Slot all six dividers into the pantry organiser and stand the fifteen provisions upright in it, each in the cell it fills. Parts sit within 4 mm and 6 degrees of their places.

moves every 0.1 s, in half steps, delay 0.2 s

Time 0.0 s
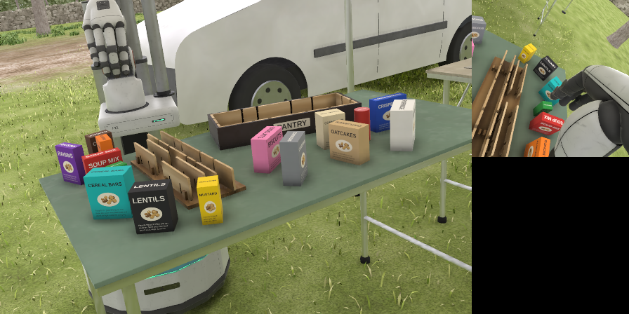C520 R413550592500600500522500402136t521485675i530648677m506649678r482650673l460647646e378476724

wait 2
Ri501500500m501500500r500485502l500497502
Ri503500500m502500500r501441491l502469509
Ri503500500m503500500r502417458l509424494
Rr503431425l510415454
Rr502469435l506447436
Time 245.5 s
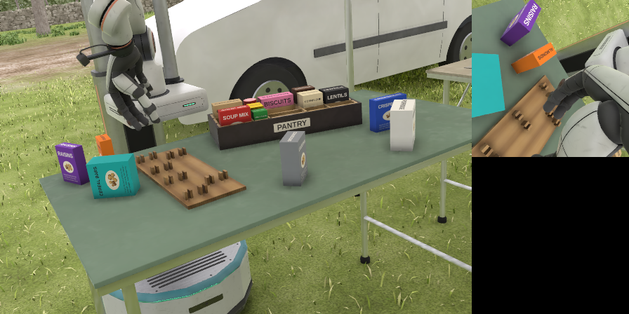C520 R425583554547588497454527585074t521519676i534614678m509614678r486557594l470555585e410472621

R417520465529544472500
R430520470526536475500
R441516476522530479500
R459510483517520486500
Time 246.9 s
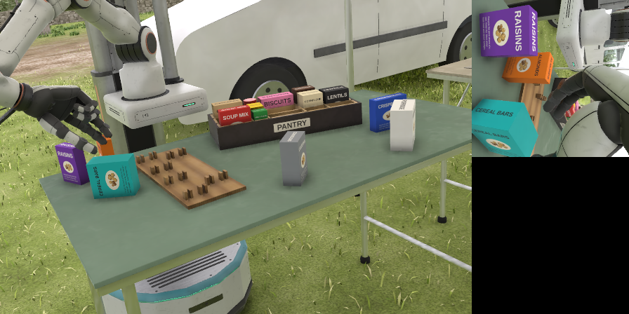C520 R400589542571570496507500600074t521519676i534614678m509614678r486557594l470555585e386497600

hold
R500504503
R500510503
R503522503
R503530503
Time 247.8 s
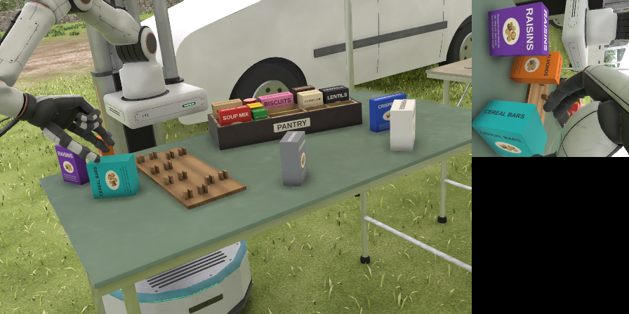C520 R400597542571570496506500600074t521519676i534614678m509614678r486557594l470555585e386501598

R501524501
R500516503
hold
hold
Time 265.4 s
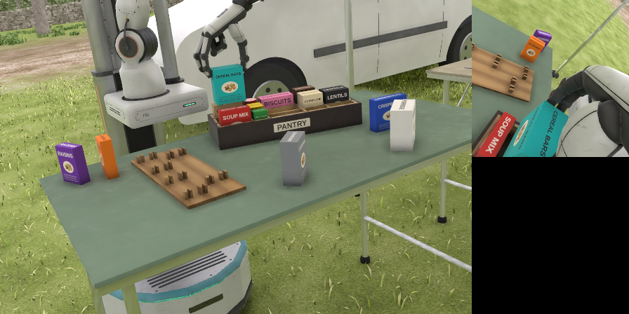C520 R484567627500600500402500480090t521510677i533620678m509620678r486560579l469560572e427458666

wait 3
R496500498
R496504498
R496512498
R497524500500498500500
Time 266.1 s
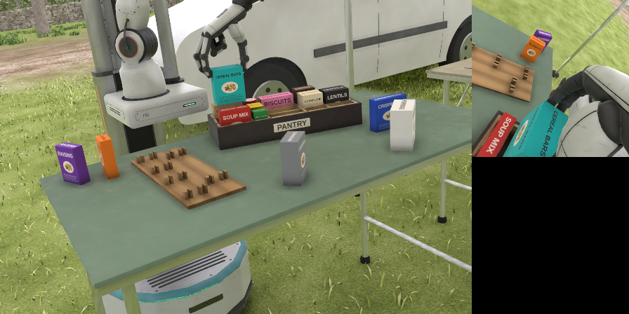C520 R484568626500600500402500480090t521510677i533620678m509620678r486560579l469560572e427458666

R497536500
R497544500
R497540500
R497534500
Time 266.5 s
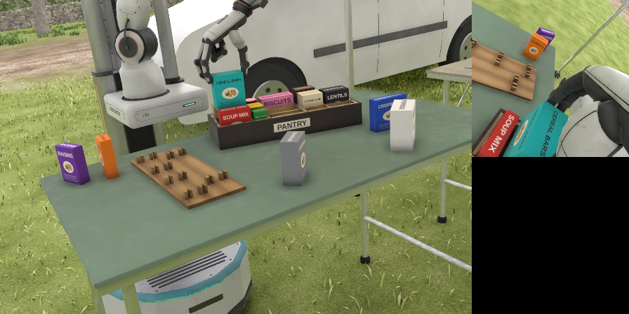C520 R484575626499600500402499479090t521510677i533620678m509620678r486560579l469560572e431459665

R497522500
R496516498
R497510500
R499504499
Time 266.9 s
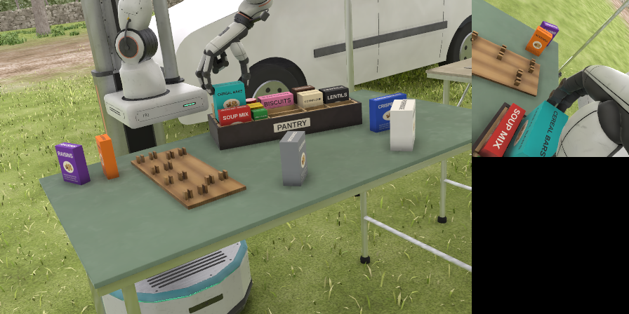C520 R484582626499600500402499479090t521510677i533620678m509620678r486560579l469560572e434460664

R499500499
R497498500
hold
hold
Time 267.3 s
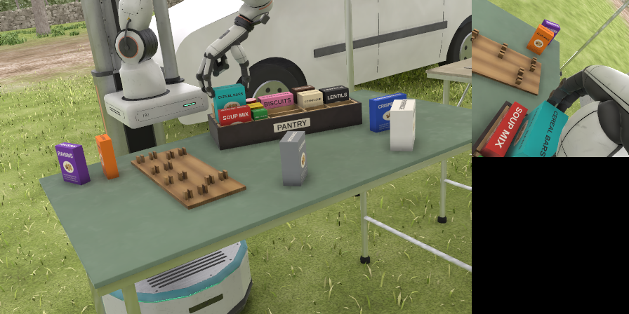C520 R484583626500600500402500479090t521510677i533620678m509620678r486560579l469560572e434460663

R497502500
R497508500
R500522500
R500536500
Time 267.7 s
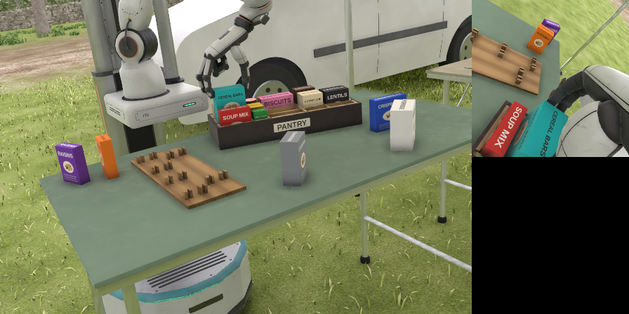C520 R483584626500600500402500479090t521510677i533620678m509620678r486560579l469560572e435460663

R497544500
R497542500
R497528500
R497514500501500499500t500514500i500494500m500492499r500501500
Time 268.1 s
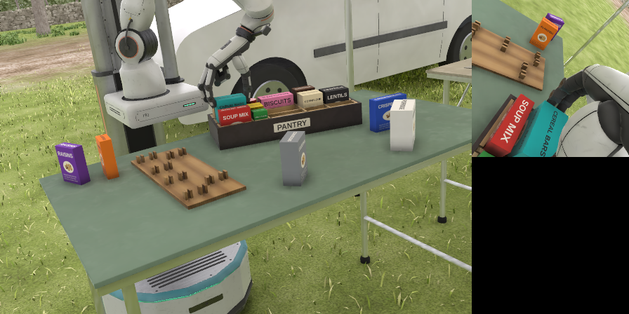C520 R484594626499600500402499479090t521510677i533620678m509620678r486560579l469560572e441462662

Rt500505500i500498500m500497500
Rt500499500i500501500m500501500r500499500
R497502500t500499500i500501500m500501500r500499500
Rt500498500i500502500m500501500
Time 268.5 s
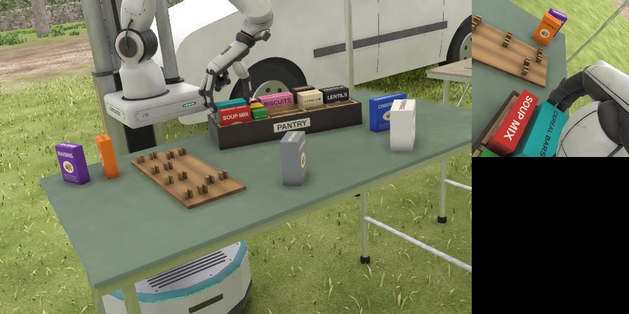C520 R484595626501600500402501479092t521509677i533622678m509622678r486560579l469560572e441462661

Rt500498500i500502500m500502500
Rt500495500i500506500m500507500r500500502l500499502
Rt500495500r500499503l501496504
Rt500495500r500498508l500498506
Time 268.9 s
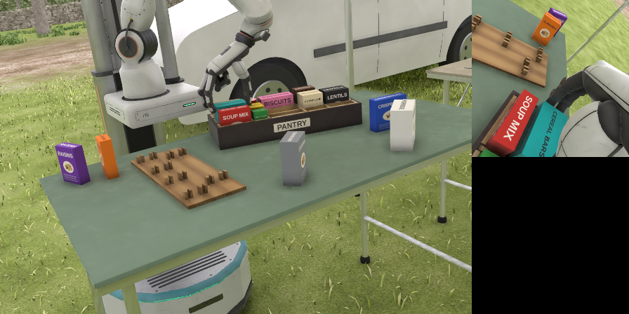C520 R484595626501600500402501479098t521506677i534625678m509625678r486559580l469560572e441462661

Rt500496500m500501500r500499506l501497505
R500498500r499499504l501499507
R500484500r499500503l501499506
R500468500t500501500i500498500m500497500r500499506l501500505
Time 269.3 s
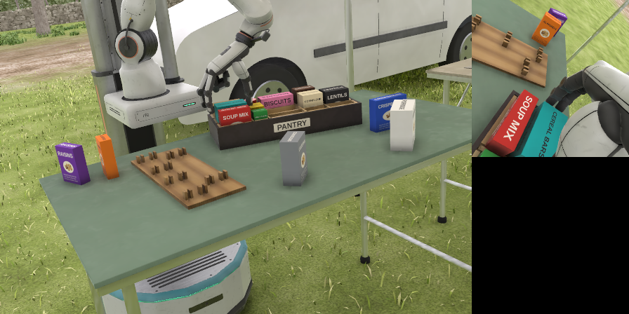C520 R484595626501600500402501479107t521501677i534629678m509630678r486558587l469556580e441462661

R514454498500494500500t500509500i500493500m500492500
R534448495500484500500t500512500i500489500m500488500
R562464490499474501500t500511500i500489500m500488500
R587482487499464501500t500511500i500489500m500488500
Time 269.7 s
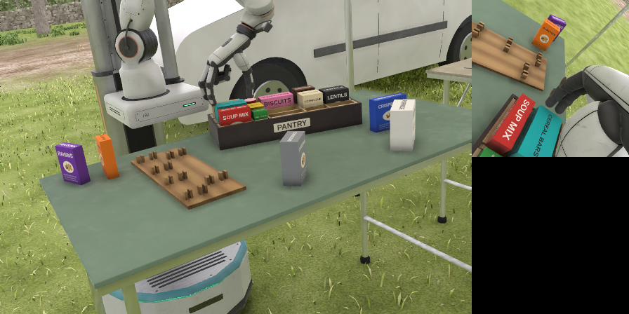C520 R488586626500600501404501474092t521508677i534622678m509622678r486557593l470556585e438461663

R602496486500458500500t500510500i500488500m500488500
R607500484499456499500t500510500i500488500m500488500
R607502484499456499500t500510500i500494500m500494500
R607504484500456497500t500510500i500494500m500495500
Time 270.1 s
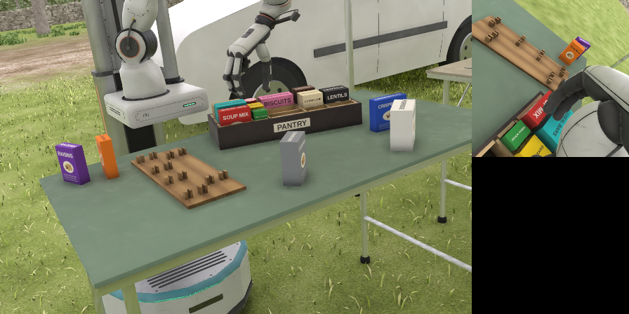C520 R509584623499600500415499447064t521521677i534607678m509606678r486557593l470556585e449466663

R607504484500456497500t500500499i500498500
R607504484500456497500t500505499i500493499m500494499r500501498l500500498
R605504486499456496500t500503500i500499500m500499500r500500501l500500501
R605504486499454496500l500500501
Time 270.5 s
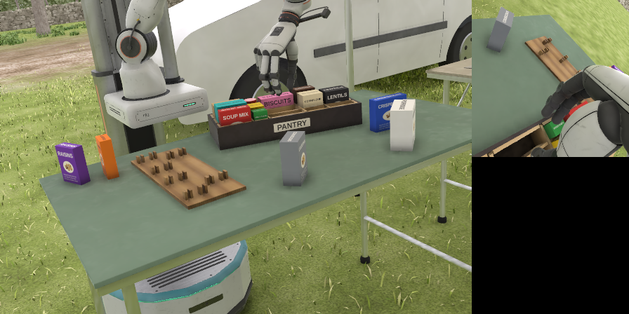C520 R532586619498600501437499422052t521527676i533601678m509600678r486557593l470556584e461473663

R608504486499454496500t500501500i500501500m500501500l500500501
R608504486499456496500t500501500m500501500
R607504484500456494500
R607504484500456494500
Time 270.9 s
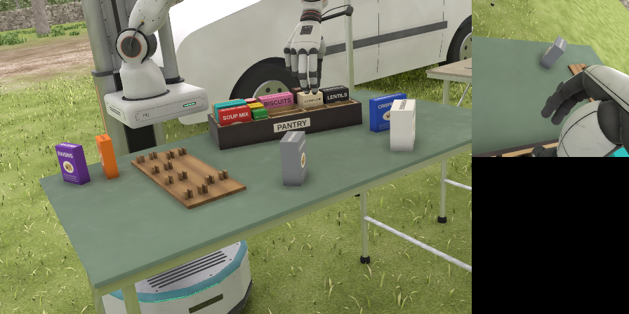C520 R556587616498600500466499406047t522532676i533600678m509600678r486557594l469556585e470480663

R607504484499456496500i500501500
R607504484499456496500
R607502484499454496500
R604504484500456494500
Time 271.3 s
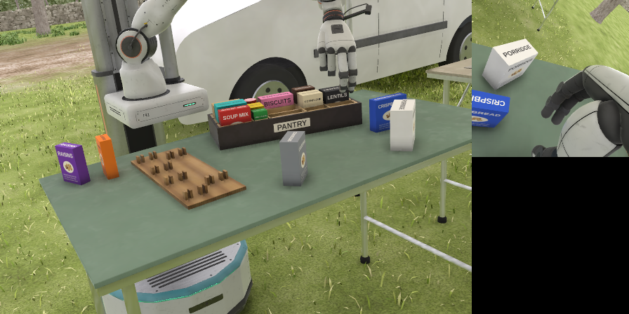C520 R580588612498600500499500400047t522532676i533601678m509601678r486557594l469556585e479491661

R595510487500460494500
R582516488499466496500
R553518491499478496500
R526516495500488494500
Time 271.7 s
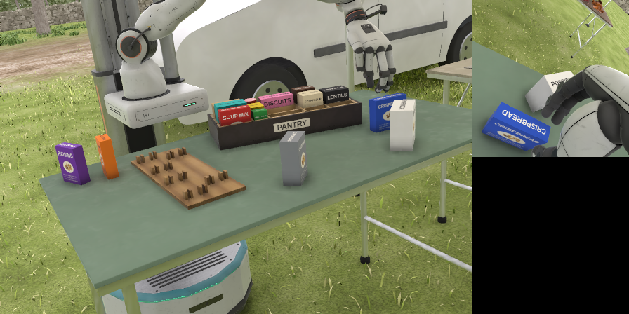C520 R601591610497600500528501404048t522532676i533601678m509601678r486557594l469556585e488505658

R510508499
hold
hold
hold
